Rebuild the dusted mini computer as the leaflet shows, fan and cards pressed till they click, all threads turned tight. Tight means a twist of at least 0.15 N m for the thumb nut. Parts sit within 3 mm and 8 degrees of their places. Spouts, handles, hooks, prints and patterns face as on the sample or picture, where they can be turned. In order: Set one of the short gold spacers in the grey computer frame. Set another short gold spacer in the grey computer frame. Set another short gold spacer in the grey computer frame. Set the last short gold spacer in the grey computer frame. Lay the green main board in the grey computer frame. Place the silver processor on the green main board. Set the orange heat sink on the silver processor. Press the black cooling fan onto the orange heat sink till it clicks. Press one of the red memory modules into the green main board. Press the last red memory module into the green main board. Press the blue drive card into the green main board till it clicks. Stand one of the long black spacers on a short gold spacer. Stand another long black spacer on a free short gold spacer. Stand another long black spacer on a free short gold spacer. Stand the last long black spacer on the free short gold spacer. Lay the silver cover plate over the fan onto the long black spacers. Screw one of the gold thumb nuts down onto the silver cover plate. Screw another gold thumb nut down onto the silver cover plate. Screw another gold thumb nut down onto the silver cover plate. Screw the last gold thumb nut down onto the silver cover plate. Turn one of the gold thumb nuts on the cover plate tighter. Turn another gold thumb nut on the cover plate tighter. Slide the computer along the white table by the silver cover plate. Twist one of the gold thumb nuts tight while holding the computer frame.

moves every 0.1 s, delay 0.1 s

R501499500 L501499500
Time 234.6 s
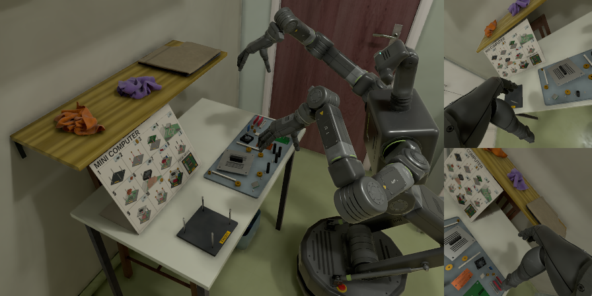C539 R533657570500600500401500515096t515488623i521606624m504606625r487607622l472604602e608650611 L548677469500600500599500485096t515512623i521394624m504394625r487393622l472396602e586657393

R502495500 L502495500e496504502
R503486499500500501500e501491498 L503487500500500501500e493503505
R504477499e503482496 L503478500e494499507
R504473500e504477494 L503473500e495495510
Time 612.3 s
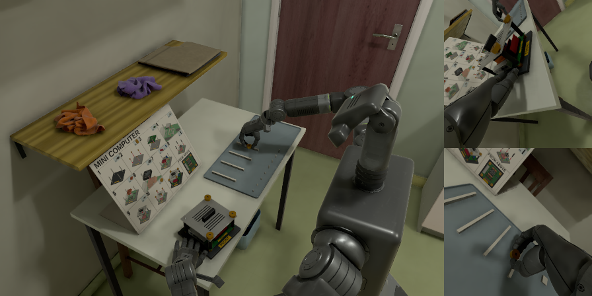C539 R531736545500600500405500532016t515530624i523562625m507560625r491540560l479540555e626666522 L472749399482598510485507401029t555396574i527357597m504347602r482355597l460377585e497695297

Rr500501498l500501498
R499500500500500500500m499495498l500501498 Li502510509m502513513
Rt501511497i500495499r499501498 Li502510510
R498498498500499500500r499501499l500501499 Li502509509
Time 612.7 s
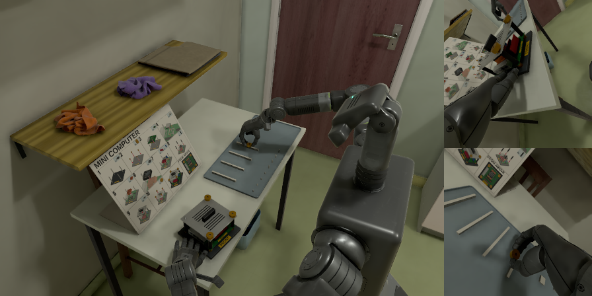C539 R531735545500600500405500532016t515530624i523562625m506560625r491541558l479541552e626665522 L472749399482598510485507401029t555396574i527357597m504347602r482355597l460377585e497695297

R496492494500498500500r499501499l500501499 Li502508508
R492485488500496500500i499494499r500501499 Li502507507m502513512
R485481477500491500500r500502499 Lm502512512
R479482466500486500500 Li502508508
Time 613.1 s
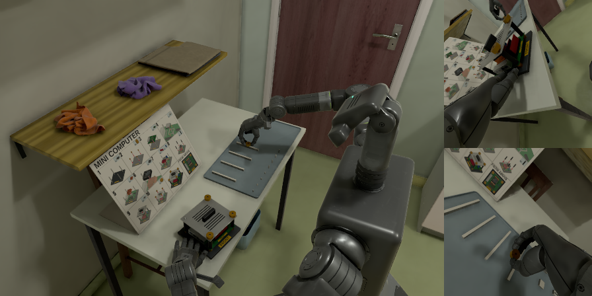C539 R529731542499600500404499528016t515531624i524562625m506560625r490542556l478542551e627664522 L472749399482598510485507401030t555396574i527357597m504347602r482355597l460377585e497695297

R475484458501483500500 Lm502513512
R473486453500482500500t500508498i499496499m500496499 Lm502512512
R473488452500481499500
R472489452500481500500i499496498e472497503 Lm502513512
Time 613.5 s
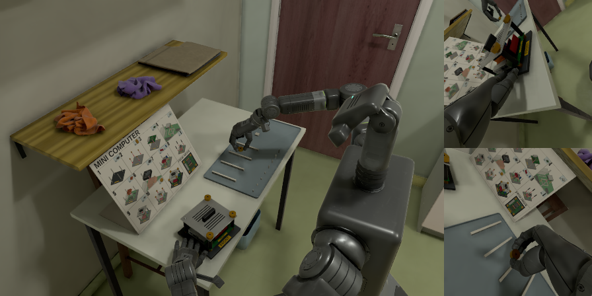C539 R517723521500600501400500499016t515531624i524562626m506561626r490543556l478542551e618664523 L472749399482598509485507401030t555396574i527356597m504346602r482355597l460377585e497695297

R472490453500481500500 Li502509508m502513512
R471490451500481500500
R472492451500481500500 Lm502513512
R472492452500481500500 Li502510509
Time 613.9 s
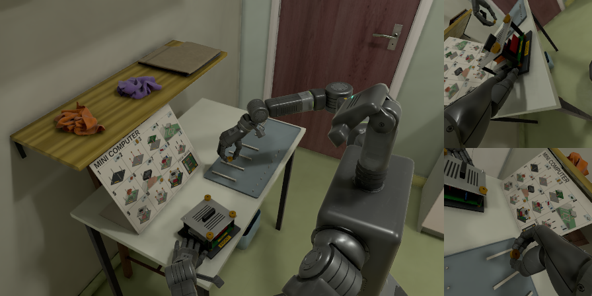C539 R507720503499600501403500474016t515530624i524562625m506561626r490543556l478542551e607663524 L472749399482598509485507401030t555396574i527357596m504346601r482355597l460377585e497695297

R473492452500481500500e460498495 Lm502513513
R473491452500481500500e460497493
R472490452500481500500e456499489
R473491452500481500500e456500486
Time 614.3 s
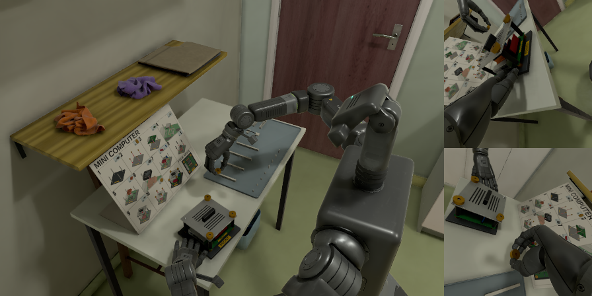C539 R495716482499600501415500448016t515530624i524562625m506561626r490543556l478542551e590663521 L472749399482598509485507401030t555396574i527357596m504346601r482355597l460377585e497695297

R473492452500481501500e456500483 Li502509509m502514513
R473493452500481501500e455501480
R473493455500482500500t500509498i499495499m500495498e457502477
R474494454500482500500e456503472 Li501509510
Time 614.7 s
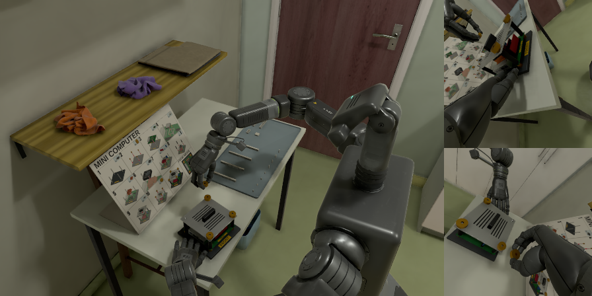C539 R484713461498600501433500426016t515530624i524562625m506561626r490543556l478542551e571663514 L472749399482598510485507401030t555396574i527357596m504346601r482355597l460377585e497695297

R474496455500482500500e459503469
R476499457500483500500t500511497i499494498m500494497e462504467
R478502460500484501500t501512496e464505466 Li501509509
R482506468500487501500
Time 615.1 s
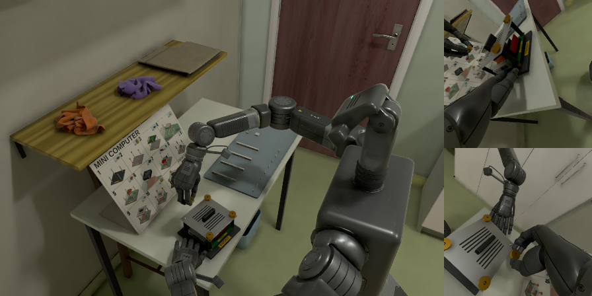C539 R473712442498600501455500411015t515530624i524562625m506560625r490543556l478542551e552664501 L472749399482598510485507401030t555396574i527356597m504347602r482355597l460377585e497695297

R488511480500492500500
R494514491500496500500
R498512497
R500508500
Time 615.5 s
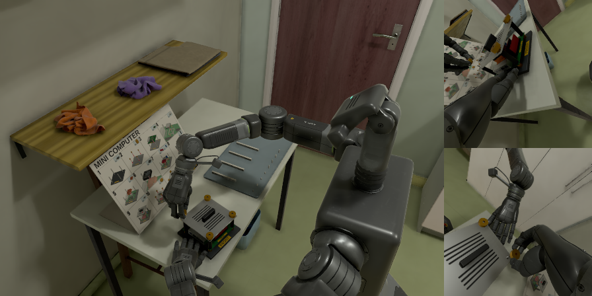C539 R468717433498600501465500406015t515531624i524562625m506560625r490543556l478542551e543669491 L472749399482598510485507401030t555396574i527357597m504347602r482355597l460377585e497695297

R500504501
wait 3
Lm501514513
R501499501
R502499502
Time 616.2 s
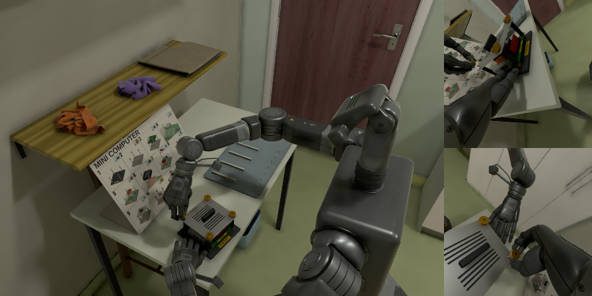C539 R468718433498600501465500406015t515531624i524562625m506560625r490543556l478542551e543669491 L472749399482598510485507401030t555396574i527357597m504347602r482355597l460377585e497695297

hold
hold
hold
R501502502 Lm502513513
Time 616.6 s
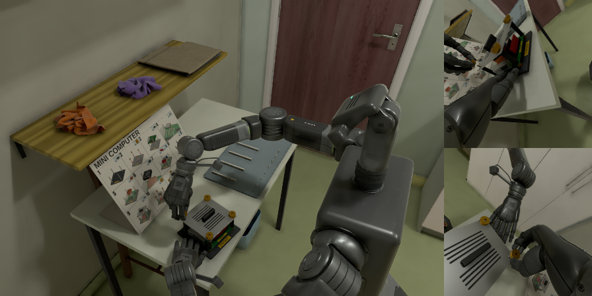C539 R468718434498600501465500406015t515531624i524562625m506560625r490543556l478542551e544669491 L472749399482598510485507401030t555396574i526357597m504347602r482355597l460377585e497695297

R501504502 Li502508509
R501506502500501500500
R500506501
R500505501 Li502508508
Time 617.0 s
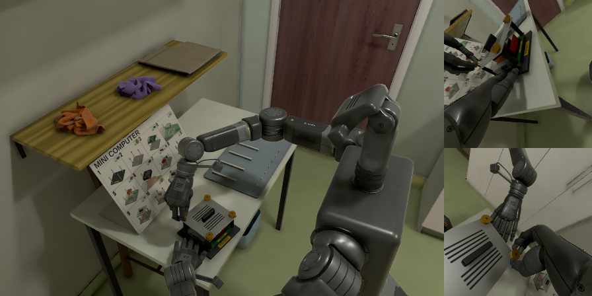C539 R469720434498600501464500407015t515531624i524562625m506560625r490543556l478542551e544670491 L472749398482598510485507401030t555396574i527356597m504346602r482355597l460377585e497695297

R500505501 Li502509509
Li502508509
hold
Li502510510m503514513
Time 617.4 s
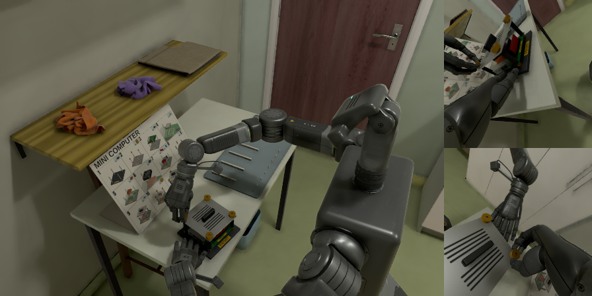C539 R469722434498600501464500407015t515531624i524561625m506560625r490543556l478542551e544671491 L472749398482598510485507401030t555396574i526356597m504346601r482355597l460377585e497695297

Li502513512
Rt501509498i499495499m500496499 Li503509509m503514513
R500500501500500499500t500503500i500498500m500498500 Li503509509
R500499500499500498500t500499500i500501500m500501500 Li503508507
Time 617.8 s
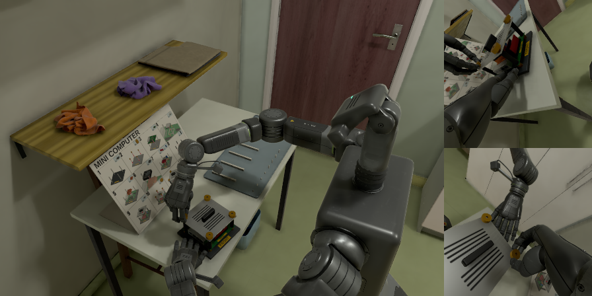C539 R469722434498600501464500407016t515530624i524562625m506560625r490543556l478542551e544671491 L472749399482598510485507401029t555396574i527357597m504347602r482355597l460377585e497695297

Rt500499500
R500499500t500498499i500502499m500502499
R499497497t500498500i500503500m500503500 Lm502514513
R499496494t500496500i500504500m500504500 Li502509509
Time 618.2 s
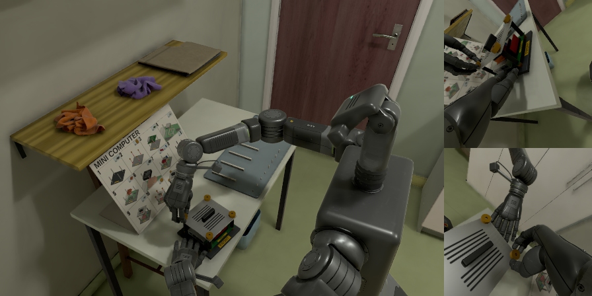C539 R468721433500600500464500407021t515527624i524564625m506563625r490543556l478542551e544671490 L472749399482598510485507401030t555396574i527357597m505347602r482355597l460377585e497695297

R503497492t500497500
R507498491
R506499489t501502499
R502500487t502504499e496496496 Li501509509
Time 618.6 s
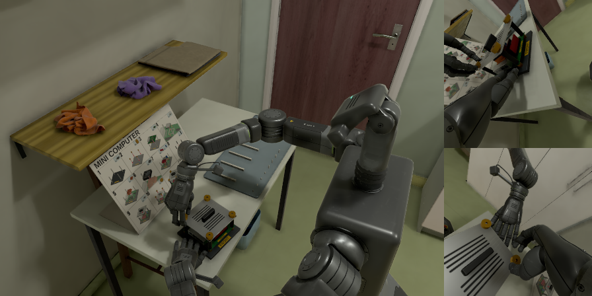C539 R470721430500600500464500407031t514520624i524567625m506566625r490543556l478542551e543671490 L472749399482598510485507401029t555396574i527357597m505347602r482355597l460377585e497695297

R497500487t502506499 Li501509509
R492500490t500508499
R487499495500500500500t499508499 Lm502513513
R485499499t496506499
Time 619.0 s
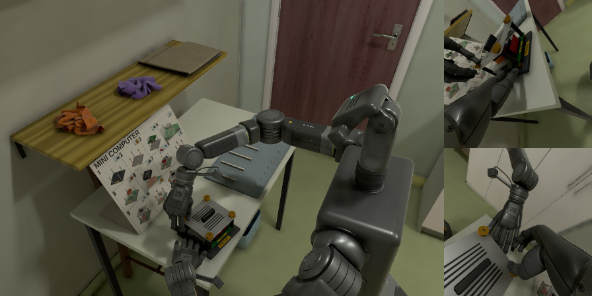C539 R469721425500600500464500407028t519524624i524567625m506566625r490543556l478542551e541670488 L472749398482598510485507401029t555396574i527357597m504347602r482355597l460377585e497695297

R486500506t494504499
R489500511t493500500
R494500513t496498501 Lm502513512
R498500514t497495501 Li502509510
